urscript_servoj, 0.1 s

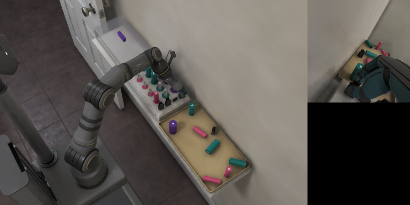R joints -22 30 -2 83 -44 73 135, 559 47 88, 33 -4 -94, -4 -100 3, 14, tips 13 25 104, 16 52 106, 3 52 105. Torso joints 477. Base. Camera 12 -650 1347, 28 48 -83, 83 -56 -4
servoj([-0.3817, 0.5203, -0.0355, 1.4493, -0.7639, 1.2725, 2.3483])
rq_move(210)
set_thumb([0.013, 0.025, 0.104])
set_index([0.016, 0.052, 0.106])
set_middle([0.003, 0.052, 0.105])
set_torso([0.477])
set_base([0.000, 0.000, 0.0000])

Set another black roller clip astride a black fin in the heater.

servoj([-0.3659, 0.4680, -0.0352, 1.4106, -0.7479, 1.3107, 2.2633])
rq_move(162)
set_thumb([0.013, 0.018, 0.104])
set_index([0.017, 0.061, 0.106])
set_middle([0.003, 0.059, 0.105])
set_base([0.000, 0.000, 0.0002])
